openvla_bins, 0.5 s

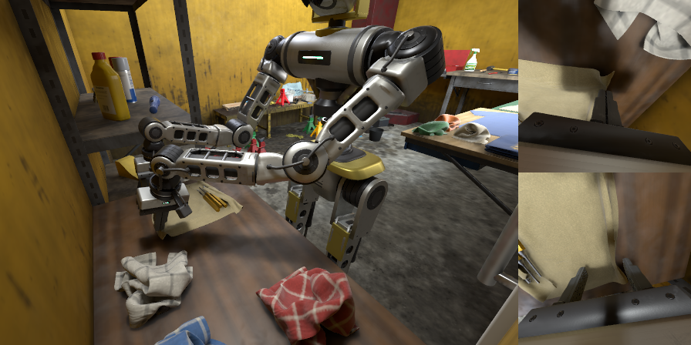R -318 64 782, -9 89 45, -84 18 -52, 64. L -263 138 648, -32 77 54, -80 8 -59, 1. Base. Camera 1269, -2 -89 -46

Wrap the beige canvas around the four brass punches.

128 128 128 128 128 128 149 127 128 127 128 128 129 0 128 128 128
